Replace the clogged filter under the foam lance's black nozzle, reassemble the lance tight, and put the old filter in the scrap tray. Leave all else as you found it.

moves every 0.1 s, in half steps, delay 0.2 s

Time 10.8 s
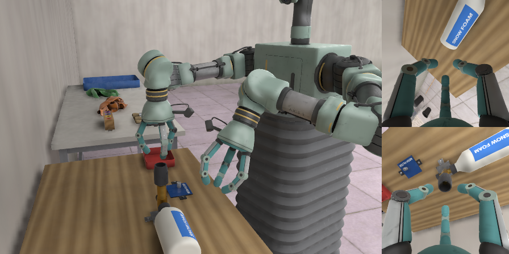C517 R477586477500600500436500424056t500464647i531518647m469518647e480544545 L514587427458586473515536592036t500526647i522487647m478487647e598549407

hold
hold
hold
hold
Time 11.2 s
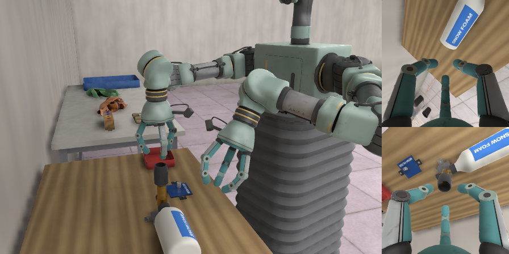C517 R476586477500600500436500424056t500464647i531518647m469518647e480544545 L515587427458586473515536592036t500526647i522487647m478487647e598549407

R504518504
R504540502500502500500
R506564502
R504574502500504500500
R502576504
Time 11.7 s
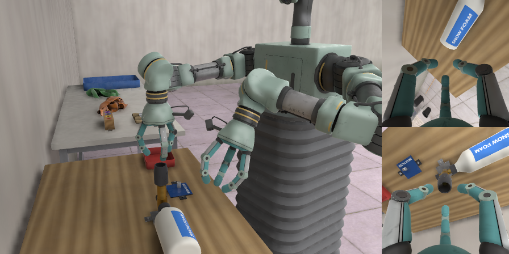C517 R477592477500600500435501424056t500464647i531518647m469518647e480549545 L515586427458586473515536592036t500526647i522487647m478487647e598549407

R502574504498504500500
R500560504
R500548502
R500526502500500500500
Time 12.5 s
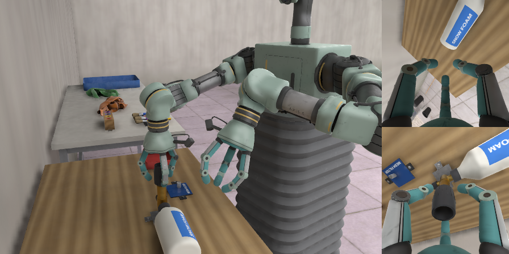C517 R477608477501600500434501425056t500464647i531518647m469518647e483563545 L515587427458586473515536592036t500526647i522487647m478487647e598549407

hold
hold
hold
R502494506
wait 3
R502498504t500501500i499500500m501499500
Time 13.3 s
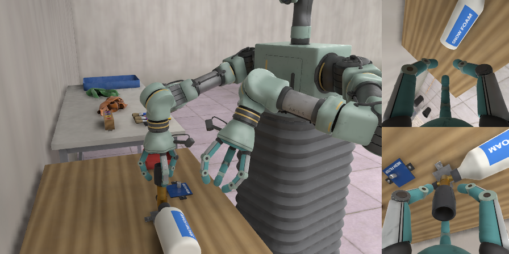C517 R477608477501600500434501425056t500464647i531518647m469518647e483563546 L515587427458586473515536592036t500526647i522487647m478487647e598549407

Rt500505500i495498500m505497500
hold
Rt500505500i496497500m505498500
Rt500505500i496497500m505497500
Rt500505500i496497500m504497500
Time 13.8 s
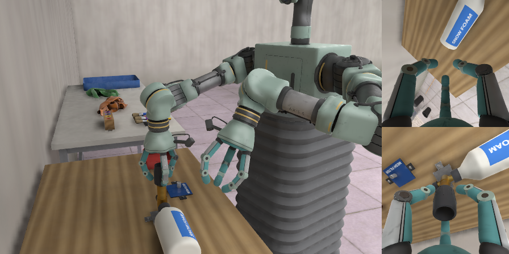C517 R477608477501600500434501425046t500469647i527516647m473515647e483563546 L515587427458586473515536592036t500526647i522487647m478487647e598549407

Rt500505500i495497500m504497500
Rt500499500i495497500m500500499
Rt500499500i498499500
Rt500516493i482489490m520488490
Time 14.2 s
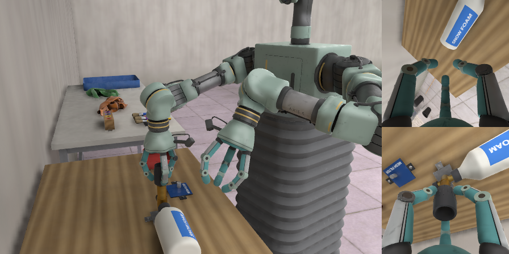C517 R477608477501600500434501425040t500472647i523513647m475515647e483563546 L515586427458586473515536592036t500526647i522487647m478487647e598549407

Rt500528487i470482480m533481481
Rt500525488i472484482m530483483
Rt500527487i469483480m532480480
Rt500528485i467482477m534479477
Rt500531483i464480473m537477473
Rt500526487i469484480m532480479
Rt500529484i466482476m536478475
R502496504500496500500t500534480i461479469m540475468
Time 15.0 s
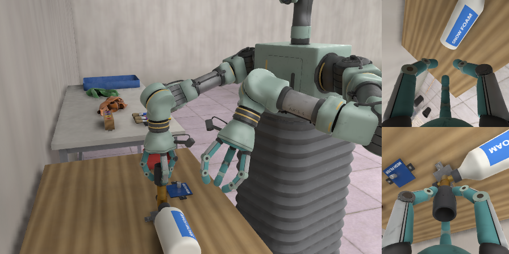C517 R477608477501600500433501425034t500475646i521511646m477514646e483563546 L515587427458586473515536592036t500526647i522487647m478487647e598549407

R502496504500482502500t500536478i460478466m542474465
R504496504498464502500t500535479i460478467
R504496506498438500500
R502496506498416500500
R502494506500392500500i463474467m544478465e486454504
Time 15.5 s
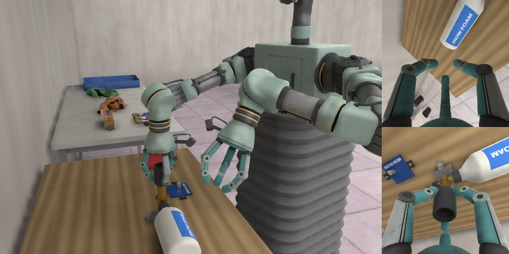C517 R478608477500600500447500415034t500475645i518514645m475511646e483562546 L514587427458586473515536592036t500526647i522487647m478487647e598549407

R502494506500374500500i466471468m547482465
R500494506500364500500i471468470m549486466
R498494506500358498500i472466469m551488465
R498494504498358498500
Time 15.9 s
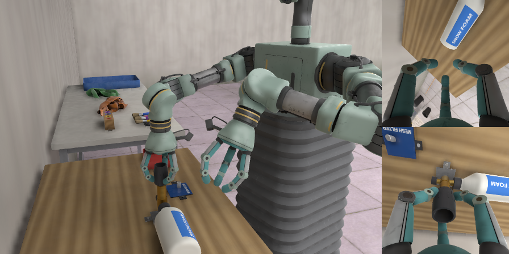C517 R478608477500600500510501400034t500476645i513518645m472506645e480556548 L515586427458586473515536592036t500526647i522487647m478487647e598549407

R500494504500358498500t500532482i471469472m547487468
R504494504500358500500t500527487i474473479m539489477
R506496506500358500500t500530484i467473473m540484473
R506496506500358500500t500533481i462473467m541481469
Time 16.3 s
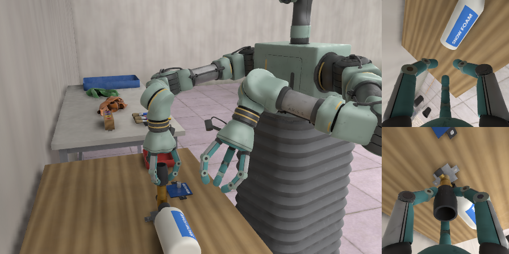C517 R477608477500600500579500439034t500475645i522513646m479513645e479549548 L514587427458586473515536592036t500526647i522487647m478487647e598549407

R504496508500360500500t500535479i459473465m541480467
R504496508500360500500
R502496508500360500500
R502496506500358500500
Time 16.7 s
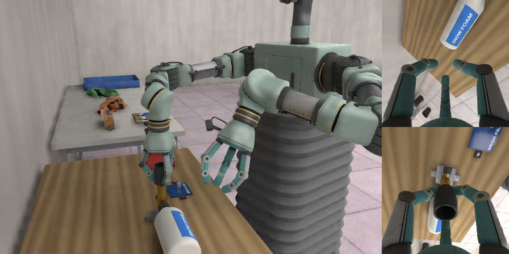C517 R477608477500600500599500516034t500475646i523512646m480513645e478544548 L515587427458586473515536592036t500526647i522487647m478487647e598549407

R502496506500358498500e502484496
R500496506500358498500i460474466
R500496504500360498500
R500496504500360500500
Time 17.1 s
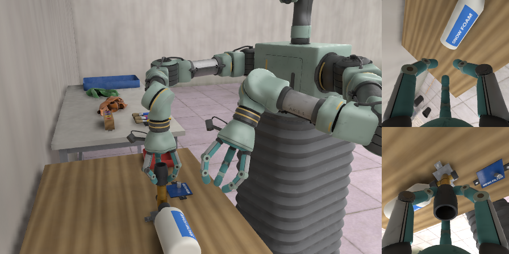C517 R477608477500600500556500583034t500475646i523512646m480513645e478540548 L515587427458586473515536592036t500526647i522487647m478487647e598549407

R500496504498360500500
R500496502498360500500
R500496502500360500500
R500496500500358500500
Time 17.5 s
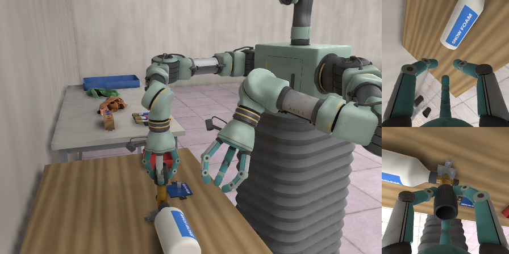C517 R477608477500600500479500598034t500475646i523512646m480513645e478536547 L515586428458586473515536592036t500526647i522487647m478487647e598549407

R500496500500358500500
R502496500500358498500
R502496500500358498500
R504496498500358498500
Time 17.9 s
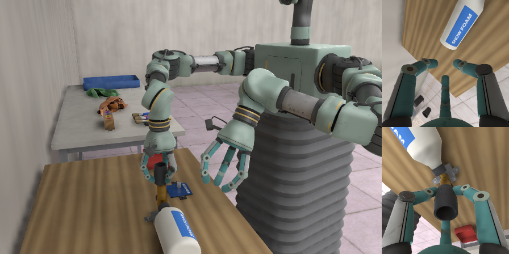C517 R477608477500600500414500552034t500475646i523512646m480513645e479533546 L515586428458586473515536592036t500526647i522487647m478487647e598549407

R504496498500358500500
R506496498500360500500
R506496500500360500500
R508496500500358500500
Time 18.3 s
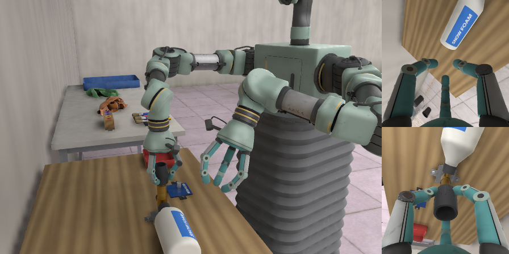C517 R477608477500600500404500473034t500475646i523512646m480513645e479530546 L514586428458586473515536592036t500526647i522487647m478487647e598549407

R508496500500368500500
R508496500500408500500e506488490
R508496500500452500500e506490490
Ri459475466
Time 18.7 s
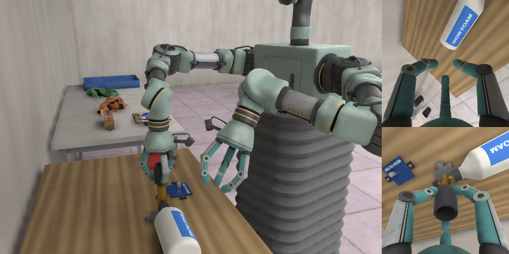C517 R477608477500600500450500414034t500475646i523512646m480513645e480528546 L514587427458586473515536592036t500526647i522487647m478487647e598549407

hold
hold
R502496502
hold
hold
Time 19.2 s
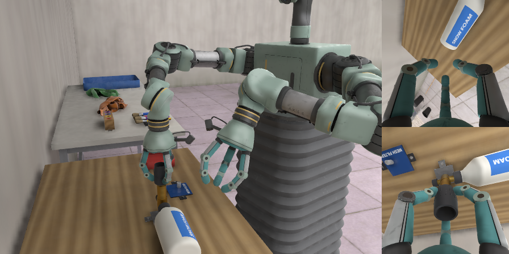C517 R477608477500600499453499412034t500475645i522512646m480513645e480527545 L514587428458586473515536592036t500526647i522487647m478487647e598549407

hold
hold
R502498504500500500500
hold
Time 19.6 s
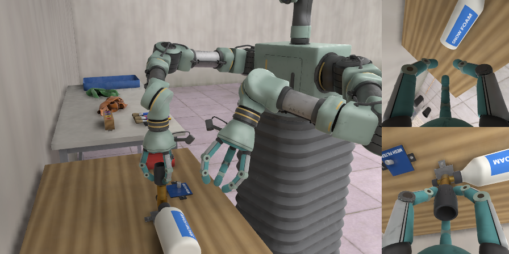C517 R477608477500600500453500412034t500475645i523512646m480513645e480527545 L514587427458586473515536592036t500526647i522487647m478487647e598549407

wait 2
R506496502t501524489i470481481m529486482
R508496500502502500500t500506498i492495497m508496497
R508496500502506500500t500499500i501500500m499500500
R508496500500516500500t500498500i502501500m499501500
R506496502500554500500t500497500i503501500m499501500
R504498502500594500500t500495500i505503500m497502500
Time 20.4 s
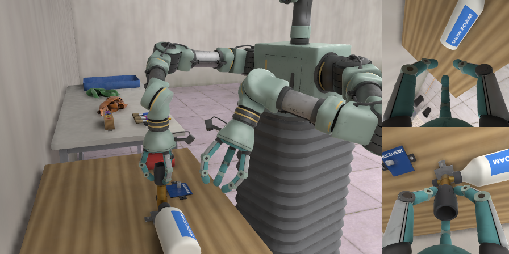C517 R477608477500600500450500413039t500473646i524514647m477515646e480527545 L514587428458586473515536592036t500526647i522487647m478487647e598549407

R502498504500624500500t500491500i506504500m493503500
R500498504500636500500t500494500m492502500
R500496504500638500500m495501500
R500498504500640500500
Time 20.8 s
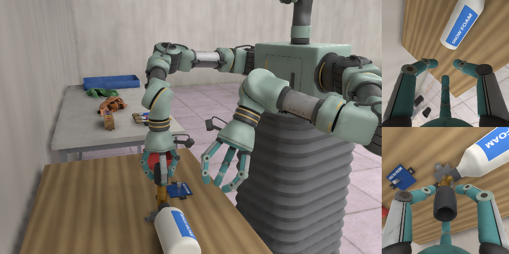C517 R478608477500600500415500448050t500466646i529517647m472517646e480528545 L515587427458586473515536592036t500526647i522487647m478487647e598549407

R500498506500640500500
R500498504500640500500
R500498504500640500500
R500498504500640500500
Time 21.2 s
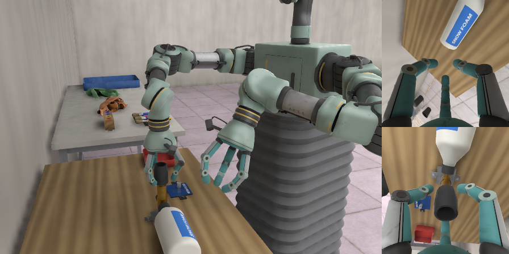C517 R477608477500600500403500526055t500465646i531518647m469518647e480529546 L515587427458586473515536592036t500526647i522487647m478487647e598549407

R502498504500640500500
R502496504500638500500
R502498504500638500500
R502496504500640500500e498526498
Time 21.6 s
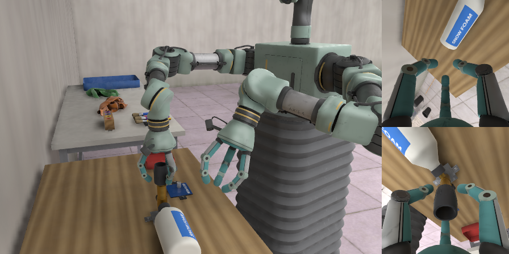C517 R477608477500600500452500588055t500465646i531518647m469518647e479531546 L515587427458586473515536592036t500526647i522487647m478487647e598549407

R502498502500640500500
R502498502500640500500
R500498504500640500500
R500498504502640500500
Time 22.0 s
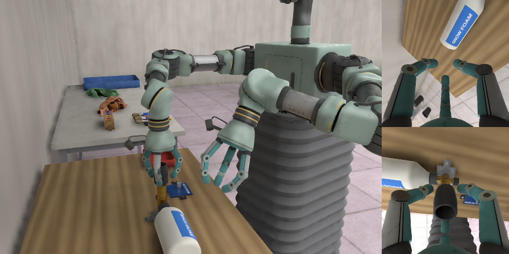C517 R477608477500600500539500592055t500465646i531518647m469518647e479535547 L515586427458586473515536592036t500526647i522487647m478487647e598549407

R502496504500640500500
R502498504500640500500
R502496502500640502500
R502498504500640500500
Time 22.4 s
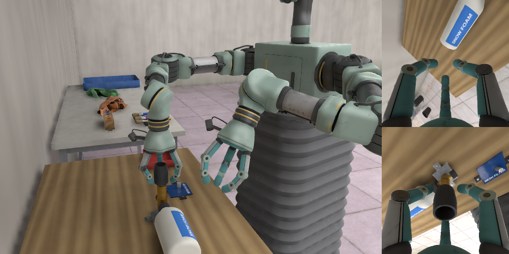C517 R477607477500600500590500545055t500465646i531518647m469518647e478538548 L515587427458586473515536592036t500526647i522487647m478487647e598549407

R502498502500638500500
R500498504500638500500
R500498504500638500500
R500496504500640500500
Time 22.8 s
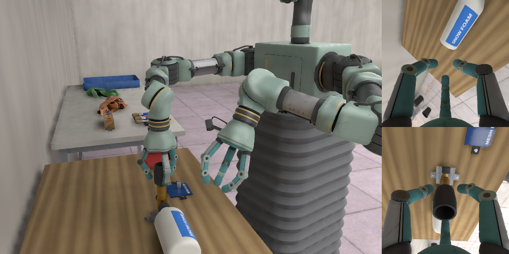C517 R477607477500600500594500466055t500465646i531518647m469518647e478541548 L515587427458586473515536592036t500526647i522487647m478487647e598549407

R502498502500640500500
R502498504500640500500
R502498502500640500500
R502498504500636500500
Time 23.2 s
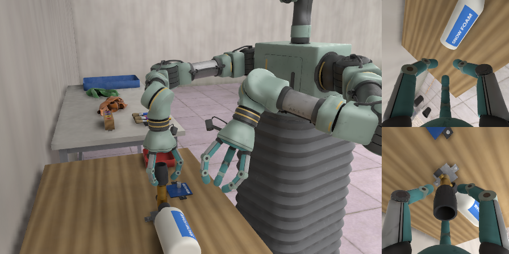C517 R477608477500600500541500409055t500465646i531518647m469518647e478545548 L515587427458586473515536592036t500526647i522487647m478487647e598549407

R502498502500620500500e508538494
R502496502500602500500e516566490
R502496502500588500500
R502498504500568500500
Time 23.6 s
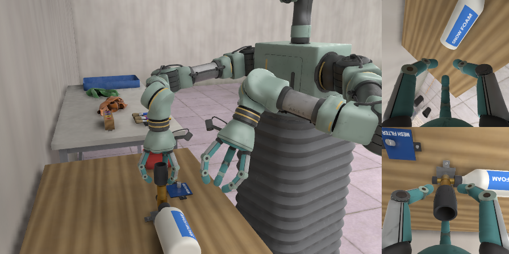C517 R477607477500600500461500408055t500465646i531518647m469518647e479551548 L515587427458586473515536592036t500526647i522487647m478487647e598549407

R500500506500542500500
hold
R500496504
hold
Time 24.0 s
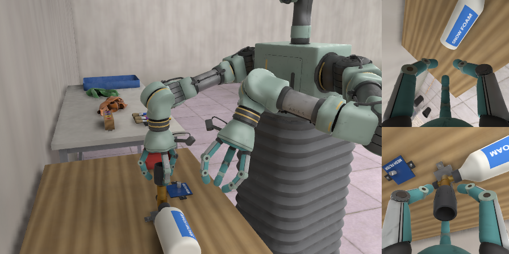C517 R477608477501600500435501424055t500465646i531518647m469518647e483562547 L515587427458586473515536592036t500526647i522487647m478487647e598549407

hold
hold
hold
R500498502
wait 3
Rt500504500i496498500m504498500
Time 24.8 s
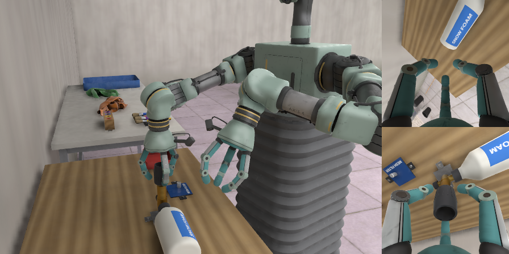C517 R477608477500600500435500424055t500465646i531518647m469518647e483562546 L515587427458586473515536592036t500526647i522487647m478487647e598549407

hold
Ri496498500m504498500
Rt500504500i496497500m504497500
Ri496497500m504497500
Rt500504500i496497500m504497500
Rt500504501i496498500m504498500
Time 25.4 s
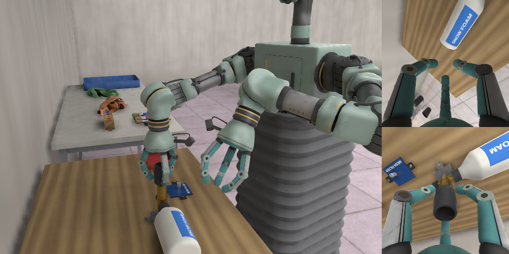C517 R477608477500600500435500424042t500471646i525514647m474515647e483562546 L515587427458586473515536592036t500526647i522487647m478487647e598549407

Ri498499500m500501500
Rt500507498i490494496m510494496
Rt500520490i473484484m528484484
Rt500530482i462478471m539477471
Rt500526486i466481477m534481477
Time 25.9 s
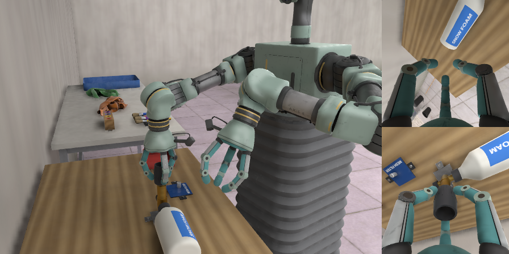C517 R477608477500600500435500424036t500474646i522513646m477513646e483562546 L515587427458586473515536592036t500526647i522487647m478487647e598549407

R500496502500490500500t500529483i464479473m537479473
R500494502500450500500t500531481i461478469m540477469
R500494502498406500500t500533480i459477467m541476467
R500492502498374500500e484452508
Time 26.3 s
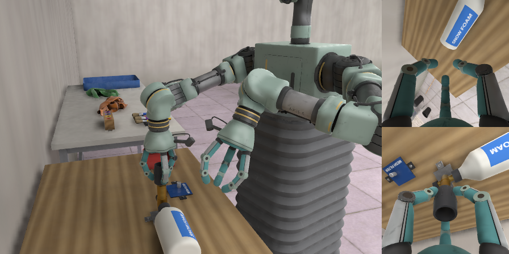C517 R477608477500600501446501416034t500475645i522512646m478513646e483562546 L515586427458586473515536592036t500526647i522487647m478487647e598549407

R500492502498362500500
R500490502500360500500m541477467
R500490502500358500500
R500488502500358500500
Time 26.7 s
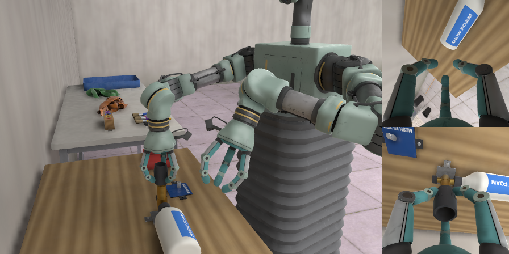C517 R477608477500600500511500401034t500475645i521512646m478513646e480555548 L515587427458586473515536592036t500526647i522487647m478487647e598549407

R500488502498358500500
R500488502498360500500
R500486502498360500500
R502486502500360500500
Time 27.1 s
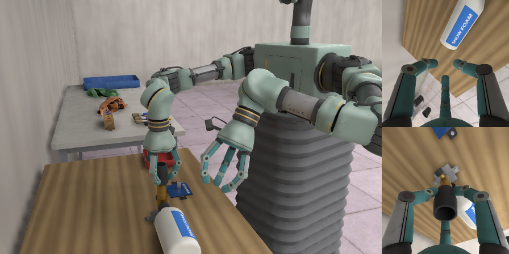C517 R477608477500600500585500448034t500476645i522512646m478513646e479549548 L514587427458586473515536592036t500526647i522487647m478487647e598549407

R502486502500358500500
R502486502500358500500
R502486502498360500500
R502488502498360500500
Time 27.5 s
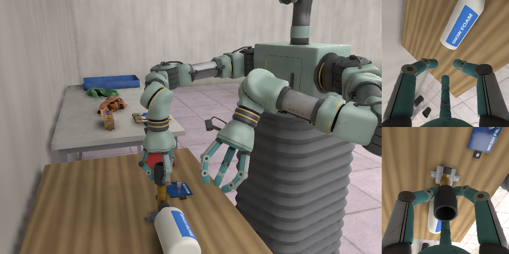C517 R477607477500600501599500517034t500476645i522512646m478513646e478543548 L514587427458586473515536592036t500526647i522487647m478487647e598549407

R502486502498360500500
R502488502500358500500e504478494
R502488502500358500500e504482492
R502488502500360500500
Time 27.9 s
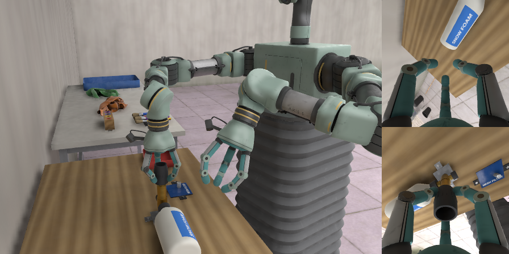C517 R477607477500600500547500588034t500476645i522512646m478513646e478539548 L514587427458586473515536592036t500526647i522487647m478487647e598549407

R502488504498360500500
R502488504498360500500
R502486504498358500500
R502488504500358500500
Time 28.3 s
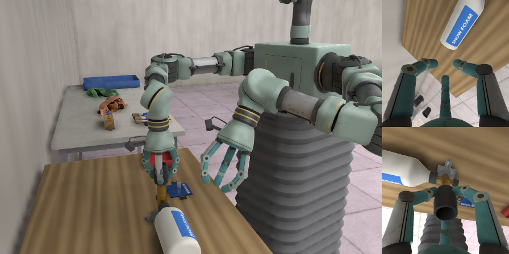C517 R477607477500600500478500598034t500476645i521512646m478513646e478536547 L514587427458586473515536592036t500526647i522487647m478487647e598549407

R502488504500360500500
R502488504500360500500
R502488504500360500500
R502488504500358500500
